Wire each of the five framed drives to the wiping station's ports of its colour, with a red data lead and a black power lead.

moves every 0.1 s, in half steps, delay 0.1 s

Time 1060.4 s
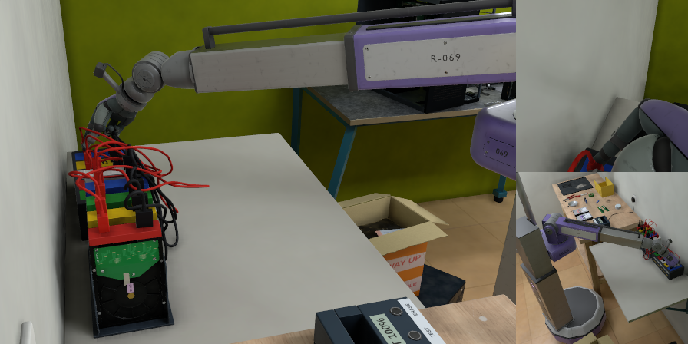C526 R413629540447578467465516592000t515541623i516558621m506533571r492529563l483531556e476584523

R500504500498500505500
R500504500497498504500
R500506500499498503500
R499506498502496504500
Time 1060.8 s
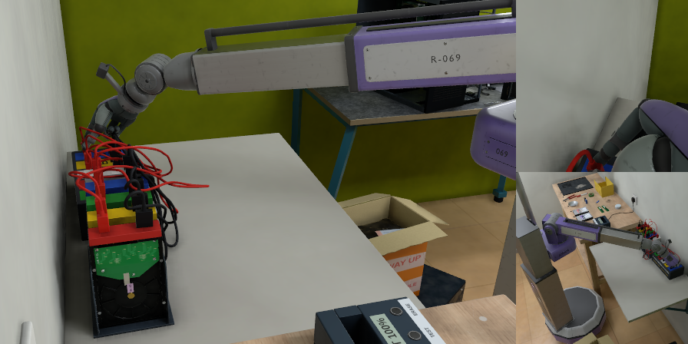C526 R413630540445576466465516592000t515541623i516558621m506533571r493529563l483531556e477585524

R499506498502500504500
R499506498501504502500
hold
hold
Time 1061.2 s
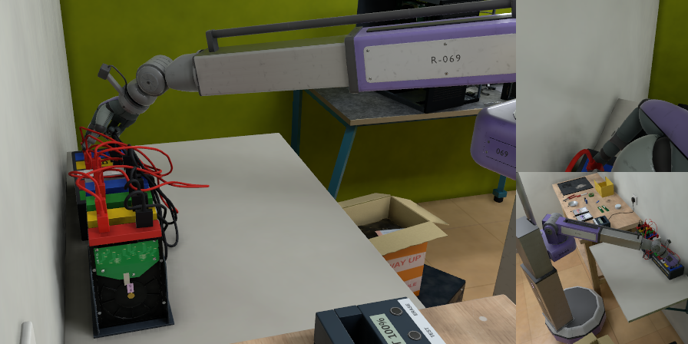C526 R413630540444576466464515592000t515541623i516558621m506533571r493529563l483531556e477585524

R499506498
hold
hold
R499508498500502500500
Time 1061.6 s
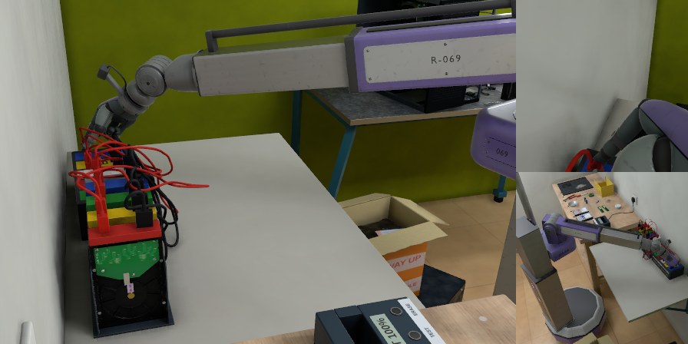C526 R413630540444576467465515593000t515541623i516558621m506533571r493529563l483531556e477585523

R499508498500506500500
R499508498502506499500
R498508496502504499500
R496510497500498500500
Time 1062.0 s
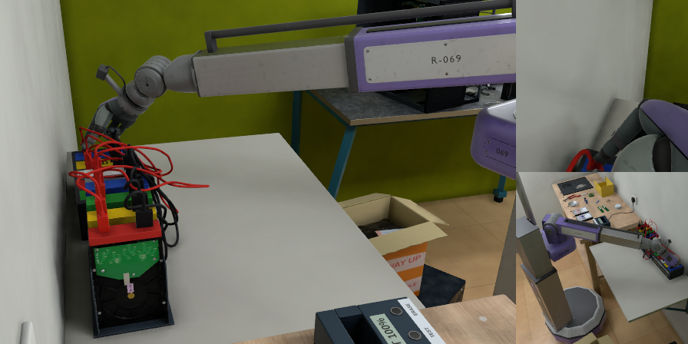C526 R413630540444576469468515594000t516541623i516558621m506533571r493529563l483531556e477585522

R497510499500492500500
R498510501500496500500
hold
R499510498500504500500
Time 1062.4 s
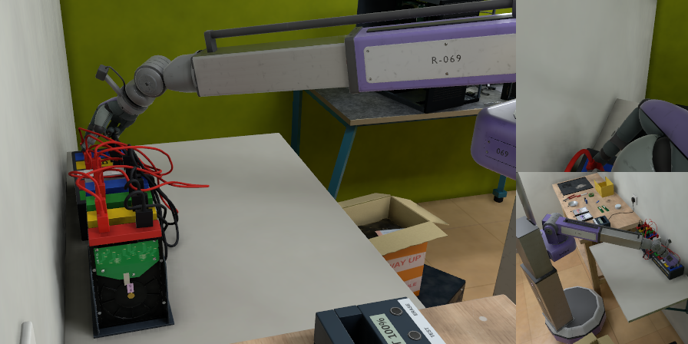C526 R413630539445577468466514593000t516541623i516558621m506533571r493529562l483531556e476585523

hold
hold
hold
R497510499499496498500t503533482i505472488
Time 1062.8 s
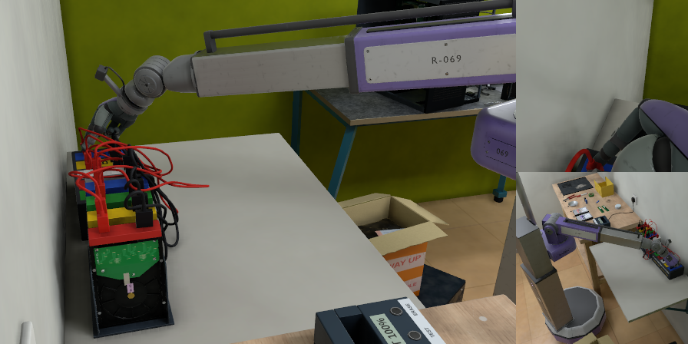C526 R413630539444577469467514593000t516541623i516558621m506533571r493529563l483531556e476585522

R497510499499492498500t504534481i506472487
R498510501500492496500
Ri505471487
R500510500500504496500
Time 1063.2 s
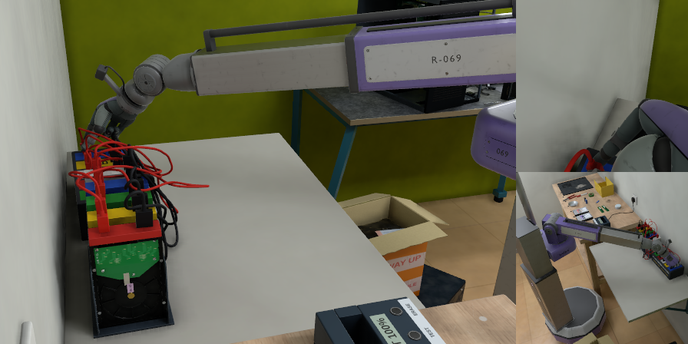C526 R413630539446578467465515592000t516541623i516558621m506533571r493529563l483531556e476585523

R501510497502512495500
R501510497502508495500
R499510498502498495500
hold
